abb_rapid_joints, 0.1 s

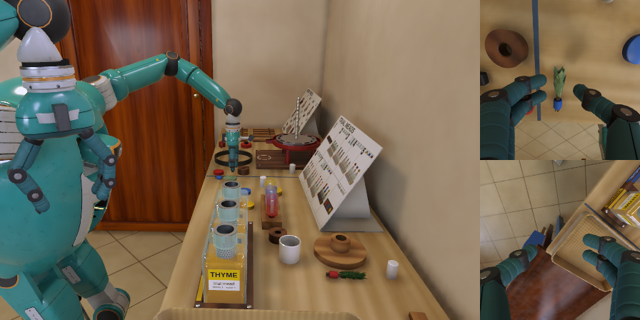R joints 105 119 -64 117 118 -106 -11, 301 -432 337, 1 0 -100, 78 63 1, 58, tips 0 -38 145, 12 37 146, -12 37 147. L joints 111 81 -122 92 -70 56 -68, 483 416 63, 0 0 -100, 0 -100 0, 33, tips 0 26 145, 12 -25 146, -12 -25 147. Torso joints 457. Base. Camera 553 -858 544, -3 94 -34, 100 3 0
T_ROB_R: MoveAbsJ [104.6,118.6,-64.3,117.4,118.2,-105.5,-10.9], vmax, fine, tool0;
T_ROB_R: g_MoveTo 57.7;
T_ROB_R: Set_thumb [0.0,-38.0,145.3];
T_ROB_R: Set_index [11.5,36.5,146.3];
T_ROB_R: Set_middle [-11.5,37.2,146.8];
T_ROB_L: MoveAbsJ [110.9,80.7,-122.2,91.6,-70.1,56.5,-67.5], vmax, fine, tool0;
T_ROB_L: g_MoveTo 33.2;
T_ROB_L: Set_thumb [0.0,25.6,145.2];
T_ROB_L: Set_index [11.5,-24.6,146.4];
T_ROB_L: Set_middle [-11.5,-24.9,146.7];
Set_torso [457.3];
Set_base [0.0,0.0,0.0];

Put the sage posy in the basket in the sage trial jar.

T_ROB_R: MoveAbsJ [104.6,118.6,-64.3,117.4,118.2,-105.5,-11.0], vmax, fine, tool0;
T_ROB_R: Set_thumb [0.0,-38.2,145.3];
T_ROB_R: Set_index [11.5,36.8,146.3];
T_ROB_R: Set_middle [-11.5,37.6,146.9];
T_ROB_L: MoveAbsJ [107.6,79.1,-122.1,90.6,-70.7,53.3,-66.9], vmax, fine, tool0;
T_ROB_L: g_MoveTo 35.4;
T_ROB_L: Set_thumb [0.0,26.8,145.2];
T_ROB_L: Set_index [11.5,-26.1,145.9];
T_ROB_L: Set_middle [-11.5,-26.3,146.1];
